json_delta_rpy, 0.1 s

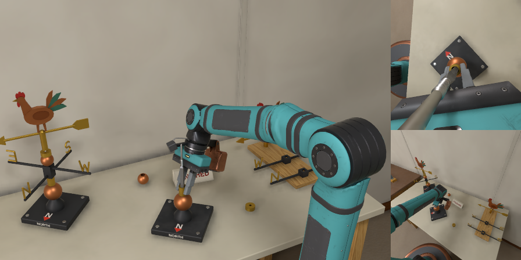R 527 -3 128, -2 38 -92, 100 5 0, 23. Camera -389 770 992, 65 -59 -48, -67 -74 -1

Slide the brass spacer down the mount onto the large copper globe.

{"arm": {"grip": 0.42}}
